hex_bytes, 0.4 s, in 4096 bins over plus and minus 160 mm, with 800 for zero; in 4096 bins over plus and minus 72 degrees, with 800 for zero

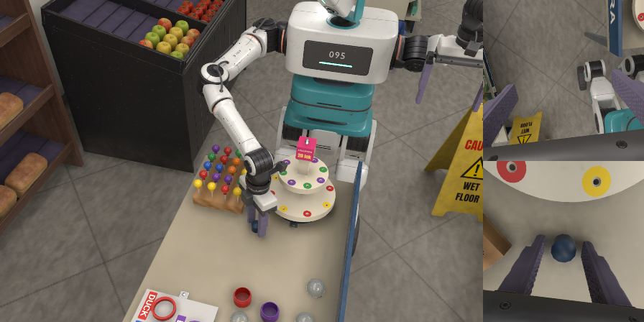R 43 1044 835, 0 100 0, 49 0 -87, 50. L 530 674 942, 0 100 0, -97 0 25, 128. Base. Camera 1027, 0 68 73, 100 0 0

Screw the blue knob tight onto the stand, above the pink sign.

802800801800800800D18800800800800800800000800800800
